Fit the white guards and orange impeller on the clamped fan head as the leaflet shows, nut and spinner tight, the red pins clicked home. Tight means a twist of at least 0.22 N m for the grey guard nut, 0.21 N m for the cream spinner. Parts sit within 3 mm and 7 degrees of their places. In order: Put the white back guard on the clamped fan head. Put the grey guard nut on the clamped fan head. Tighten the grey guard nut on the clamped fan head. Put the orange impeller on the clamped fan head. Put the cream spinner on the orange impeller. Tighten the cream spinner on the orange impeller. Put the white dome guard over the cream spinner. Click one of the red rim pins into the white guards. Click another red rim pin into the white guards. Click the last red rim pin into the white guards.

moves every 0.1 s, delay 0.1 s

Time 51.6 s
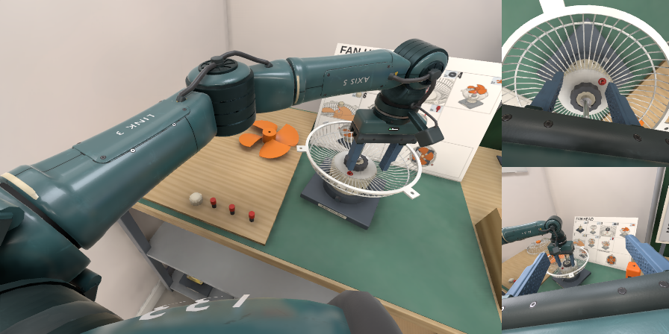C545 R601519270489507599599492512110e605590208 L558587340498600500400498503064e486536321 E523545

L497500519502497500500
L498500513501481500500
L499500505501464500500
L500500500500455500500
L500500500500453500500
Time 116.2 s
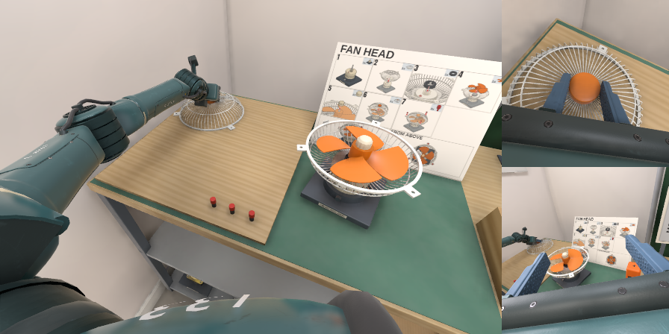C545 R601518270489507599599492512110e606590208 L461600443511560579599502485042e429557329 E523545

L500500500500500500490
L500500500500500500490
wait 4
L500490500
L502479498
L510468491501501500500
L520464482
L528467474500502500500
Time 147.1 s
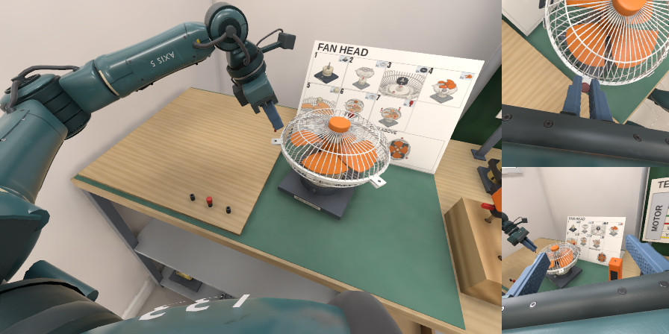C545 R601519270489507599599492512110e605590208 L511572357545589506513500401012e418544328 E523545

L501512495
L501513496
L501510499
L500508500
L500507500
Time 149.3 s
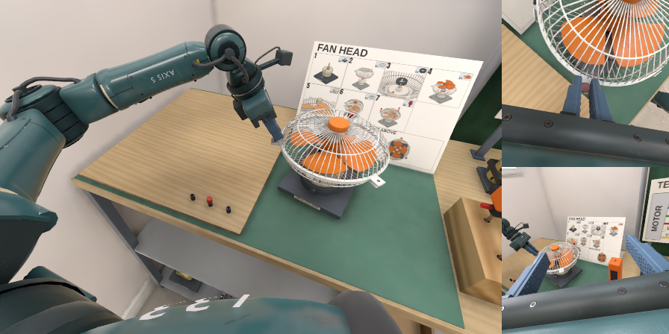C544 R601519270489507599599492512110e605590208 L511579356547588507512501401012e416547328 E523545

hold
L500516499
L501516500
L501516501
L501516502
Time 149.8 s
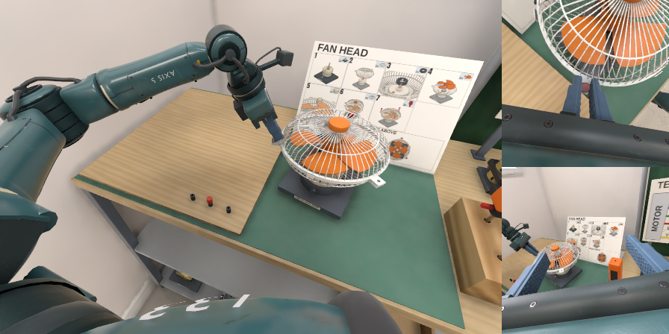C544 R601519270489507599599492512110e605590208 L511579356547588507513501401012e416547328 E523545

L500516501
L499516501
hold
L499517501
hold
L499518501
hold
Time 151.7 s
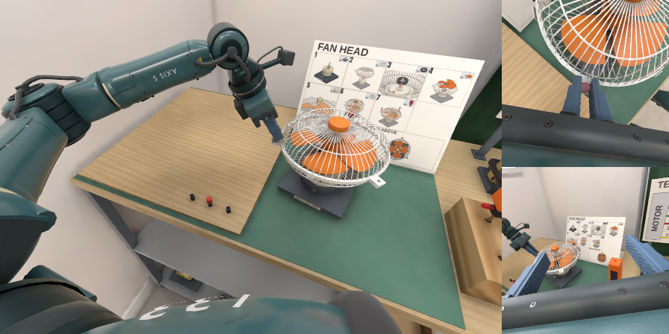C545 R601519270489507599599492512110e605590208 L511579355545589506513500401012e417547328 E523545

L499500502
L499501502
hold
hold
hold
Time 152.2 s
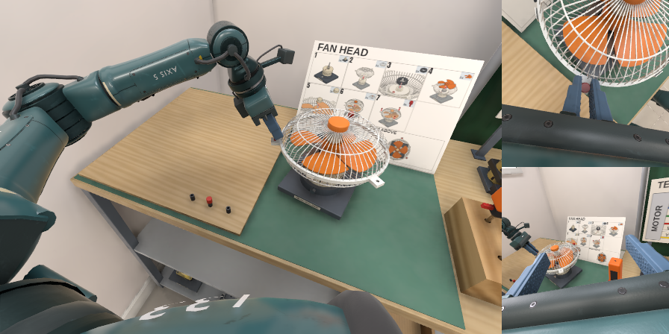C545 R601519270489507599599492512110e605590208 L511578356545589506513500401012e417547328 E523545

L500502500
L500503499
L500504500
L499504500
hold
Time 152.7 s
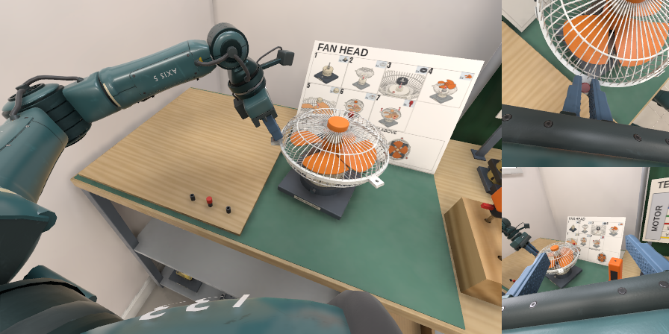C545 R601519270489507599599492512110e605590208 L511579356545589506513500401012e417547328 E523545

hold
L500503500
L500501499
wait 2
L499504500
L499505500
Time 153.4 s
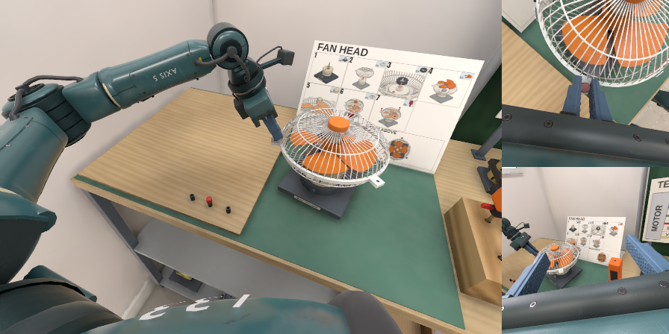C545 R601519270489507599599492512110e605590208 L511579356545589506513500401012e417547328 E523545

L499505500
hold
hold
L499505500
L499508500
L499511500
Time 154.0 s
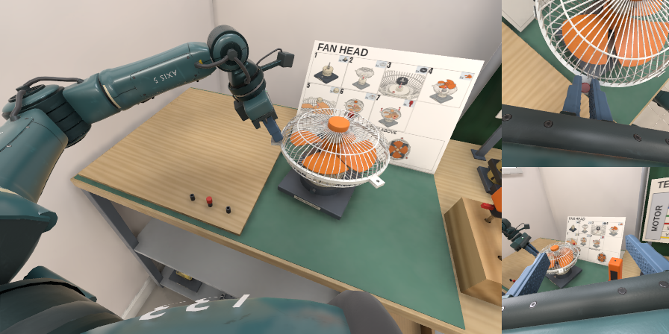C545 R601519270489507599599492512110e605590208 L511580356545589506513500401012e417547328 E523545

L499513500
hold
hold
L499508500
L499505500
L499502500
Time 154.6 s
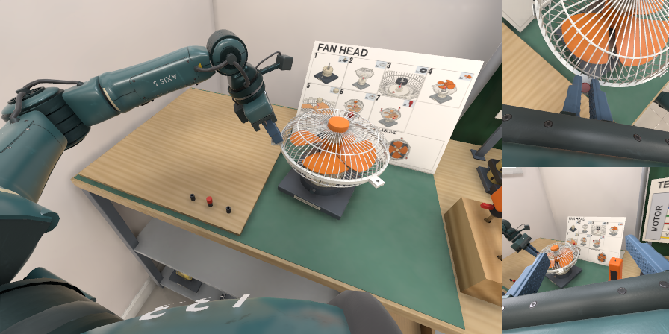C544 R601519270489507599599492512110e605590208 L511581356546589507513501401012e416548328 E523545

L499500500
L499499500
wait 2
L499501500
L499502500500500500514
hold
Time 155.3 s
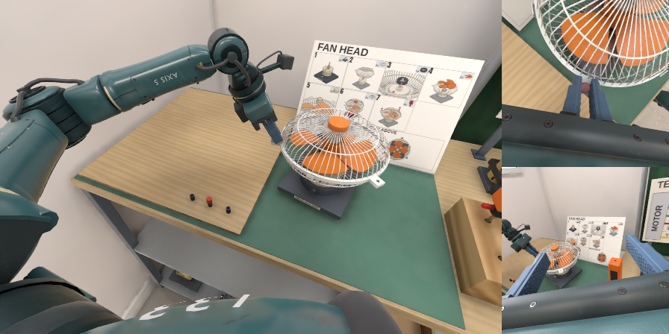C545 R601519270489507599599492512110e605590208 L511581356545589506513500401012e417548328 E523545

hold
hold
hold
hold
hold
L501497500
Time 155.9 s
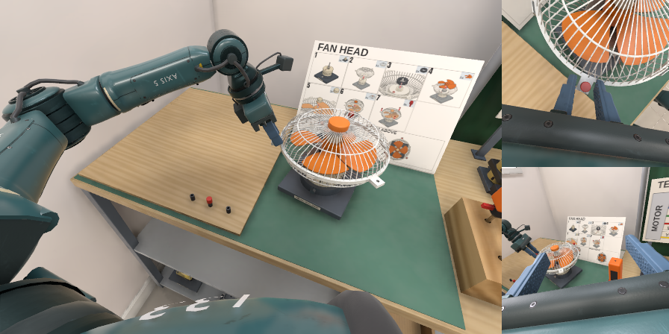C545 R601519270489507599599492512110e605590208 L511581356545589506513500401026e417548327 E523545

L501495500500500500474
L500496500
hold
hold
hold
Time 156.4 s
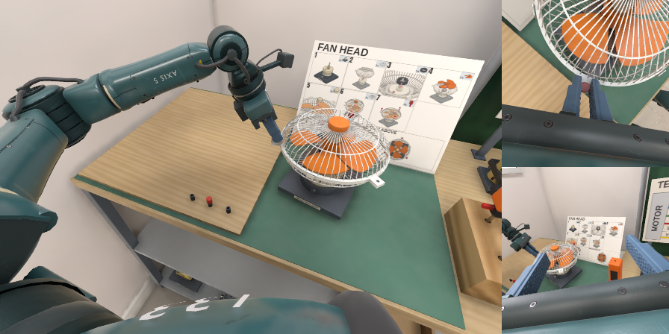C545 R601519270489507599599492512110e605590208 L511580356545589506513500401012e417548328 E523545

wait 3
L500502500
L500505500
L500508500
L500510500
hold
hold
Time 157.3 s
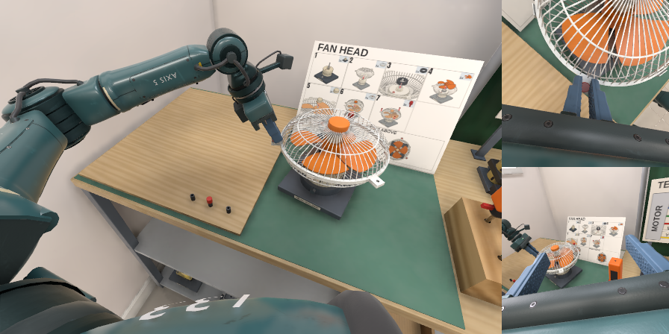C545 R601519270489507599599492512110e605590208 L511581356546589506513501401011e417548328 E523545

L500504500
L500500500
L500499500
hold
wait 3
L500498500
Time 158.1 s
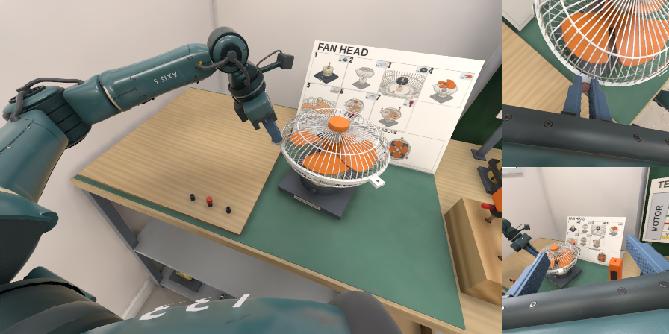C545 R601519270489507599599492512110e605590208 L511580355545589506513500401011e417548327 E523545

hold
hold
L500500500
L500501500500500500515
hold
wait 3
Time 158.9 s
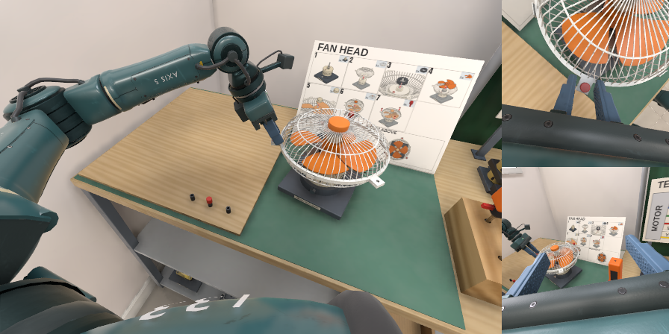C545 R601519270489507599599492512110e605590208 L511581356545589506513500401026e417548328 E523545

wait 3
L500502500
hold
hold
L500500500
hold
L500498500
L500491500
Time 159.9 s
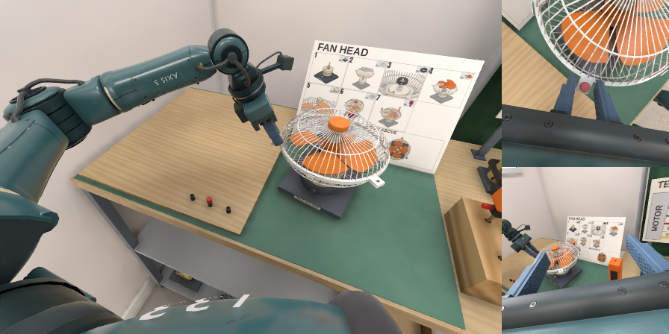C545 R601519270489507599599492512110e605590208 L511581356545589506513500401026e417548327 E523545

L499484499
L492482494500501500500
L482486489499502501510
L473502485498502502500
L467518482498503503500
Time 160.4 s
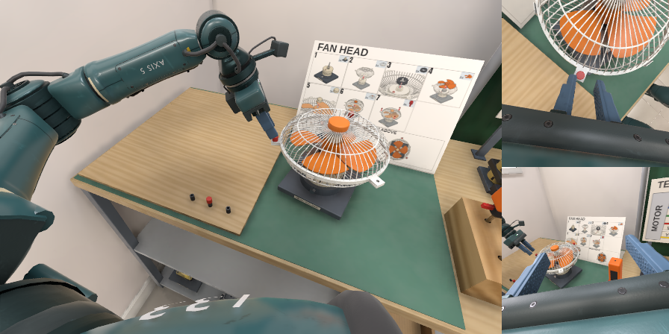C545 R601519270489507599599492512110e605590208 L506574353544590504511499401031e414545327 E523545

L464527480499503504500
L462528479499503505500
L462528479499503506500
L463527480500503507500
L464527481501503508500
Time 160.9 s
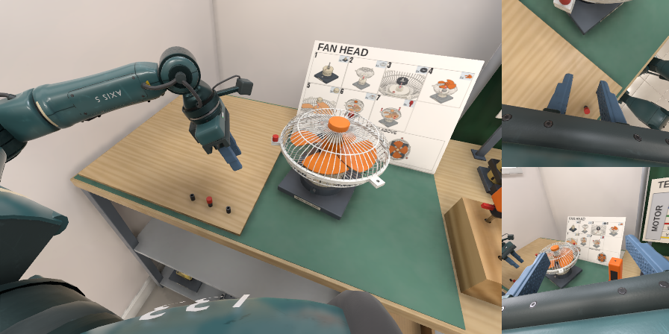C545 R601519270488507599599492512110e605590208 L486588342537593501506498400036e397547317 E523545

L465526481501503509500
L472520486500502508500
L480514490500501506500
L490507495500501503500
hold
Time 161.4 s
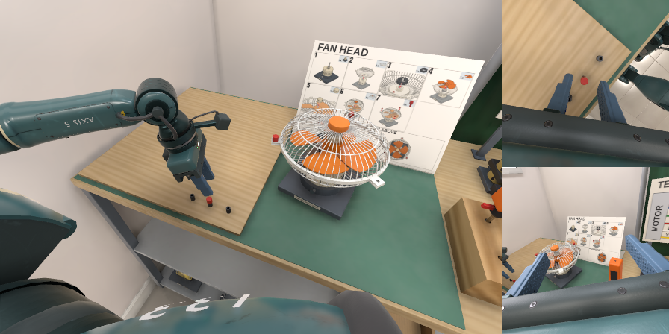C545 R601519270488507599599492512110e605590208 L471599334525597501502500400036e387546308 E523545

hold
hold
hold
L500507500
L500516500500500501500
L500523500
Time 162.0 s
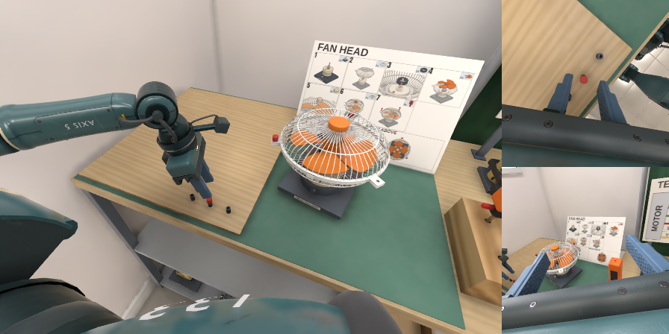C545 R601519270489507599599492512110e605590208 L471601334524597500502500400036e387546307 E523545

L500524500e500503500
L500520500
L500513500
L500507500
hold
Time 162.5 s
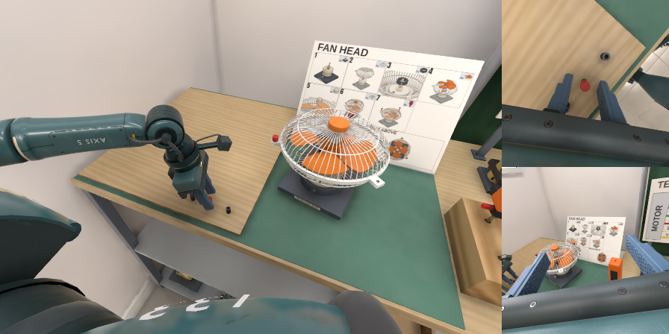C545 R601519270489507599599492512110e605590208 L471611334524597500501500400036e388548308 E523545

hold
L500500500500500500464
hold
hold
hold
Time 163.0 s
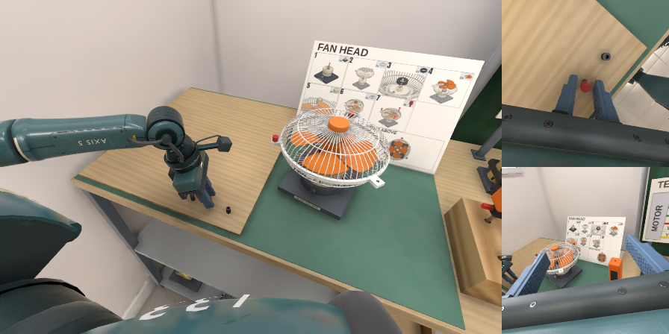C545 R601519270489507599599492512110e605590208 L471611334524597500501500400019e388549308 E523545

hold
hold
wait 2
L500489500
L502477500
L509465499500502500500
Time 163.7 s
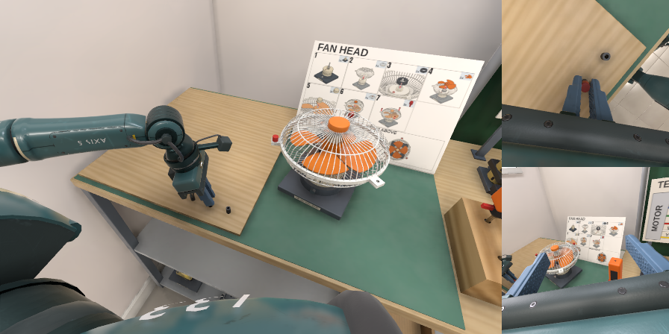C545 R601519270489507599599492512110e605590208 L471610334524597500502500400012e388548308 E523545

L518460498500506500500
L530461497500510500500
L539466496500513500500
L543470496500514500500e541497531
L545471496499514500500
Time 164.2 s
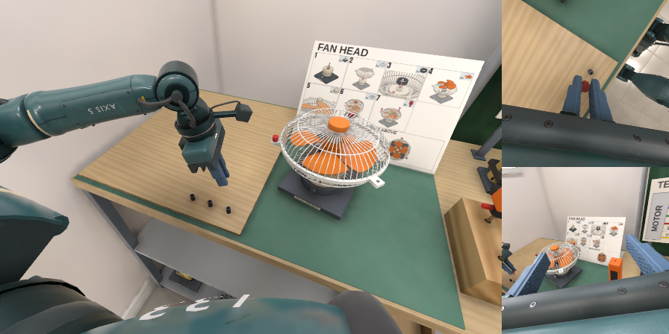C545 R601519270489507599599492512110e605590208 L483590333524597498488500401012e397547317 E523545

L545472495499514500500
L547473495500515499500
L547475496500515499500
L547477496500515500500
L548478496500516500500
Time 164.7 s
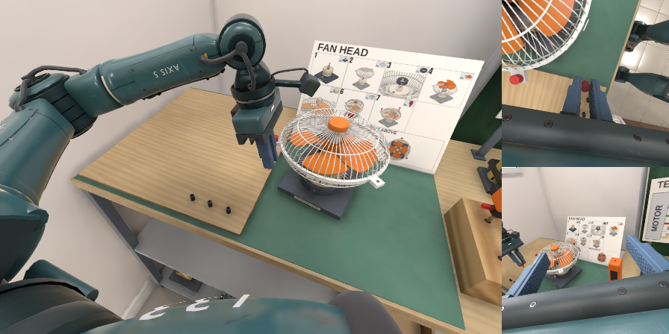C545 R601519270489507599599492512110e605590208 L508575331522597490462499407012e423543330 E523545

L549480496500516499500
L550482496501516499500
L550484495501516499500
L551486495500516499500
L551489496500516499500
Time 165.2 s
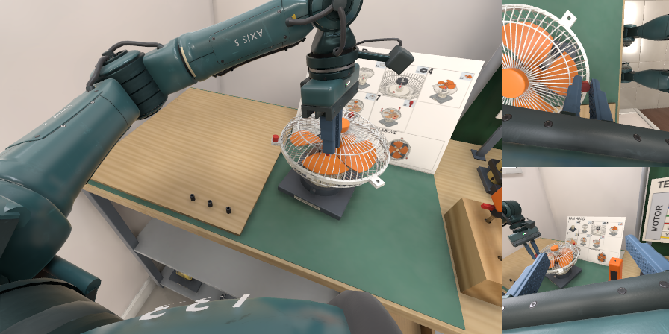C545 R601519270489507599599492512110e605590208 L534565328518597485436499423012e453536333 E523545

L544500497501514499500
L535510498501511499500
L520518500500506499500
L507521501
L500515501500500500500
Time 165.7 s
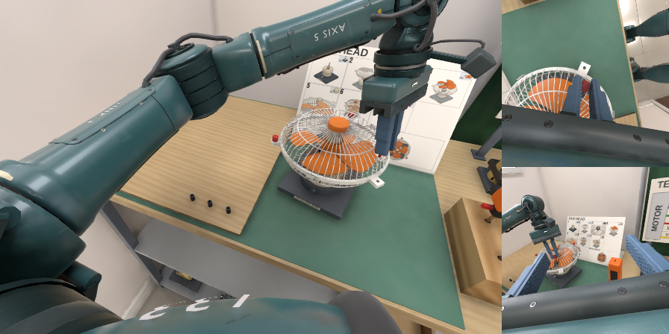C545 R601519270489507599599492512110e605590208 L554566326514597481421499439012e475534327 E523545

hold
hold
hold
L503505495
L507511489
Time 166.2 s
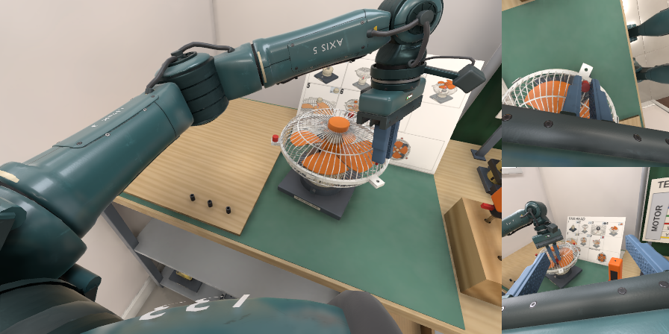C545 R601519270489507599599492512110e605590208 L555570326514597481421499439012e475536327 E523545

L507515490
L504515494
L501512498
L500509499
L500507500
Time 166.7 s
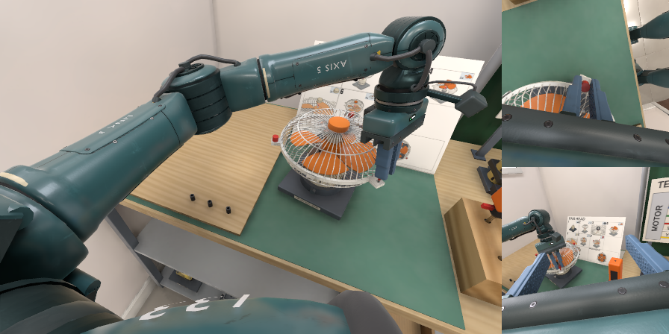C545 R601519270489507599599492512110e605590208 L557577323514597481420499439012e476539327 E523545

L500506500
hold
hold
hold
L500505500
L500509500
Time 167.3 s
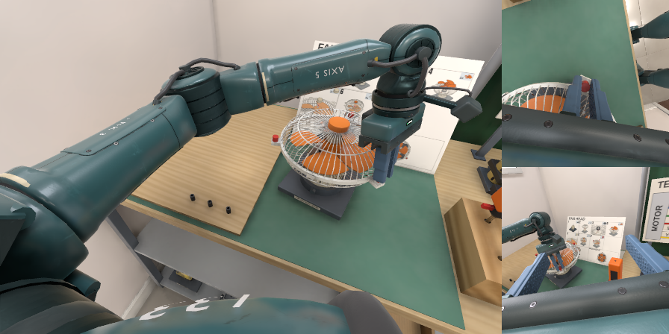C545 R601519270489507599599492512110e605590208 L557579323514597481420500439012e476540327 E523545

L500511500
L500512500
L500511500
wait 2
L500503500
L500499500
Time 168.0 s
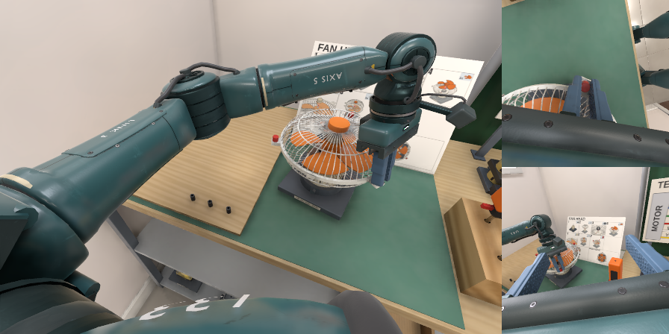C545 R601519270489507599599492512110e605591208 L557581323514597481420500439012e475542327 E523545

L500498500
hold
hold
L500500500
L500501500500500500514
L500502500
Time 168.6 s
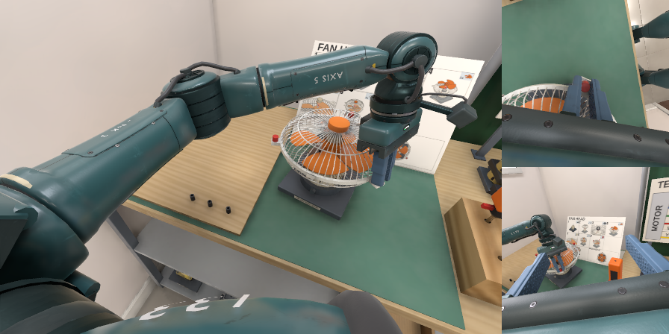C545 R601519270489507599599492512110e605590208 L557581323514597481420499439012e475542327 E523545

hold
hold
hold
hold
L500490500
L499479499500500500540
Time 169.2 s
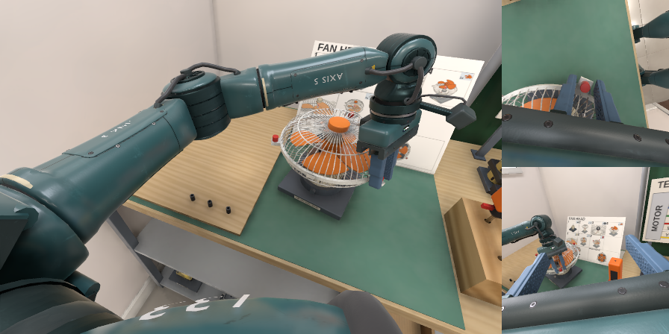C545 R601519270489507599599492512110e605590208 L557582323514597481420499439026e475542327 E523545

L493467495500500500540
L486459491500500500540
L481455489500500500540
L480457487500500500540
L483465489500500500540e487479503
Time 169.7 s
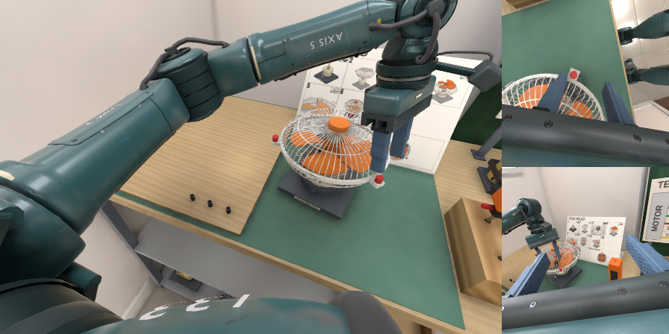C545 R601519270488507599599492512110e605590208 L552564320514597481421500439056e472533328 E523545

L488476492500501500540e489478501
L493487496500501500536
hold
hold
hold
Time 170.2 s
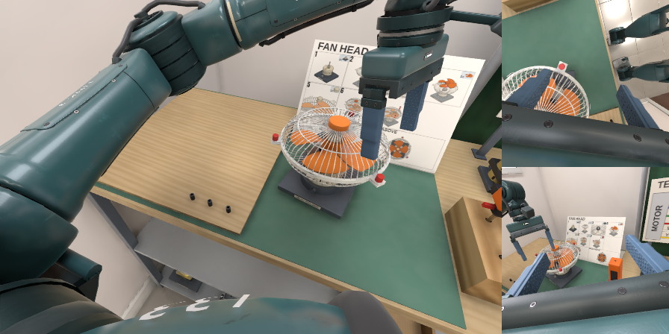C545 R601519270489507599599492512110e605590208 L546552316514597481420500440101e467525329 E523545

hold
hold
hold
hold
hold
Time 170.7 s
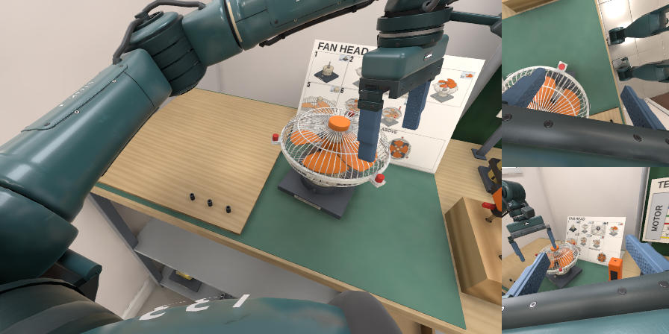C545 R601519270489507599599492512110e605590208 L546552316514597481420500440110e468525329 E523545

hold
hold
hold
hold
hold
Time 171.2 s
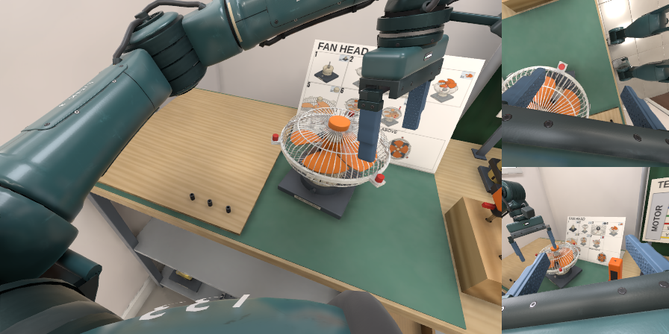C545 R601519270489507599599492512110e605590208 L546552316514597481420500440110e468525329 E523545

done
